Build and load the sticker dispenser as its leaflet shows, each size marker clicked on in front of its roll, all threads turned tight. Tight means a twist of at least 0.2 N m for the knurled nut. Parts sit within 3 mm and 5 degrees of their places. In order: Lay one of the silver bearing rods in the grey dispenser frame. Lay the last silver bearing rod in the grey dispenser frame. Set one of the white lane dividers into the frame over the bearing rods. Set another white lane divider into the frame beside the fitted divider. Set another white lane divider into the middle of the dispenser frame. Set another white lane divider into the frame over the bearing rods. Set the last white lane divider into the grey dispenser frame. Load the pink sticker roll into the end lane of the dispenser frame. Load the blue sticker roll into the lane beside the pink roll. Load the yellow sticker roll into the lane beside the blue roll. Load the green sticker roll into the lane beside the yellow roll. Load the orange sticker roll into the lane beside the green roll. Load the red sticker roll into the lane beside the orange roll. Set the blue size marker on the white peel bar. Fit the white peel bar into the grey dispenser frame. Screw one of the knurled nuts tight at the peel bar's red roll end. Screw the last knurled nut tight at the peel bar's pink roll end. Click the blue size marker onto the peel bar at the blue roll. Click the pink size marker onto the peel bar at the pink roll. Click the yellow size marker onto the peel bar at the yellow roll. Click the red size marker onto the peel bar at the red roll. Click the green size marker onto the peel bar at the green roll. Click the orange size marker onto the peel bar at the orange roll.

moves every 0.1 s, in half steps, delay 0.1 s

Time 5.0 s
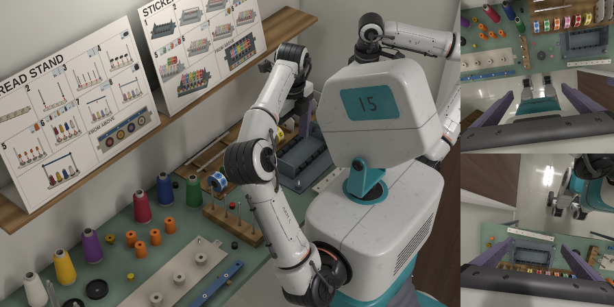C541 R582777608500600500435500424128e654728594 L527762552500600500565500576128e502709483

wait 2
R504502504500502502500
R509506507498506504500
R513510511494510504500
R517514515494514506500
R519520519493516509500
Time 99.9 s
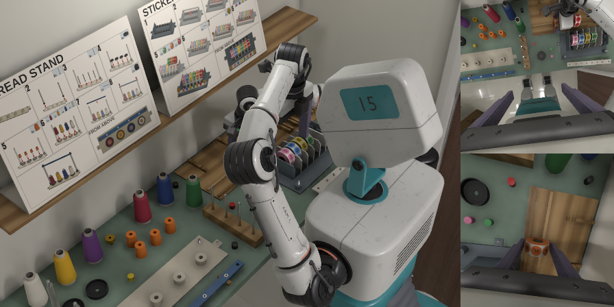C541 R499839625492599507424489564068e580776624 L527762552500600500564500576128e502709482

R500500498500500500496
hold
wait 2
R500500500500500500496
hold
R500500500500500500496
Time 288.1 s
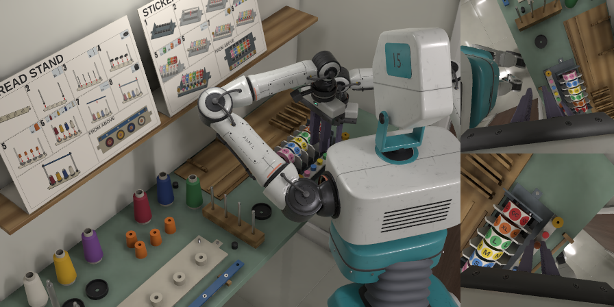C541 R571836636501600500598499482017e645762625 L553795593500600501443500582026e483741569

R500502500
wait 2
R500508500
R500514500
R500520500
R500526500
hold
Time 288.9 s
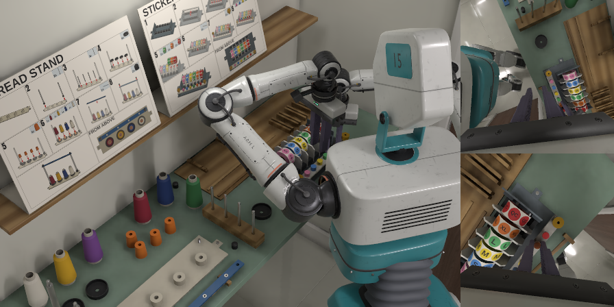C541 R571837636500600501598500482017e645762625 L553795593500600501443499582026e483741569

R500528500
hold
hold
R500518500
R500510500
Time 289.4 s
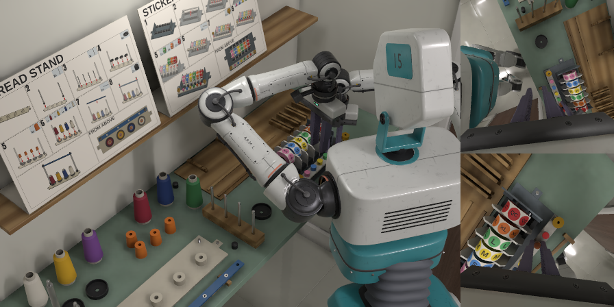C541 R571837636500600501598500482017e645762625 L553795593500600501443499582026e483741569

R500504500
R500498500
hold
hold
R500496502
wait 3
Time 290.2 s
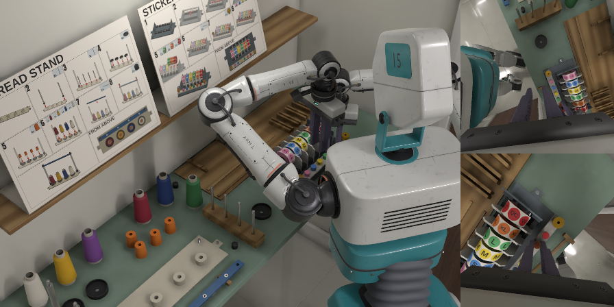C541 R571837636500600500598500482017e645762625 L553795593500600501443500582026e483741569

hold
R500494500500500500510
R500494500500500500509
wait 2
R500502500
hold
R502484498
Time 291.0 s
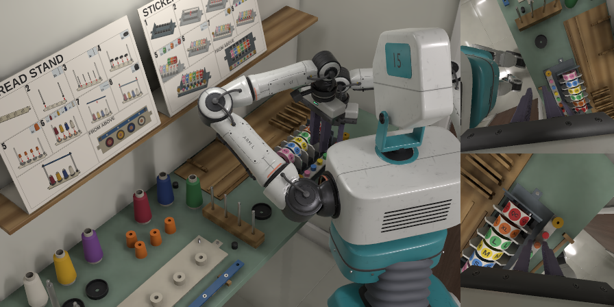C541 R571836636500600500598500482026e645762625 L553795593500600501443500582026e483741569

R504448498
R523428490
R556434474
R581452464
R591464459
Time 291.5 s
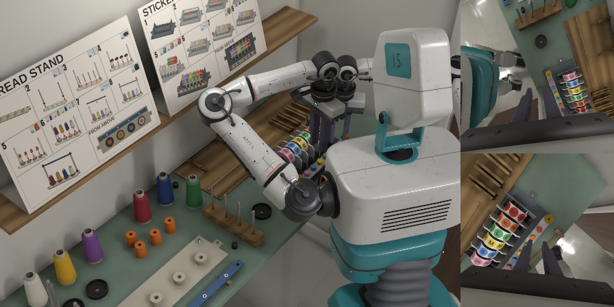C541 R577824633500600500598500483026e652756624 L553795593500600501443500582026e483741569

R583474462
R568480467
R545488479
R519496491
hold
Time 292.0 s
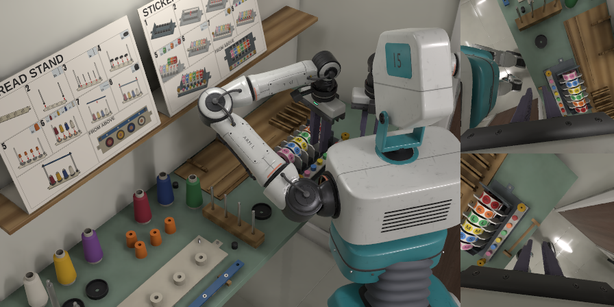C541 R597817625500600501598500483026e672752620 L553795593500600501443500582026e483741569

hold
hold
hold
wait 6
R502500500
hold
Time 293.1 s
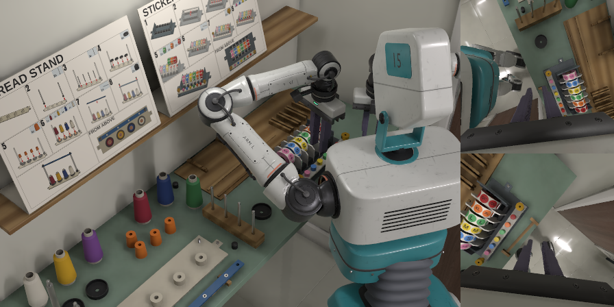C541 R597817624500600500598500482026e672752620 L553795593500600501443500582026e483741569

hold
hold
hold
hold
hold
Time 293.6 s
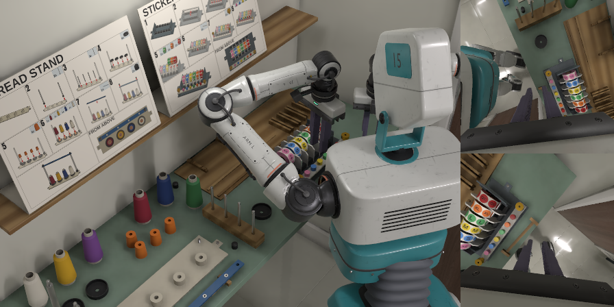C541 R597817624500600500598500482026e672752620 L553795593500600501443500582026e483741569

done
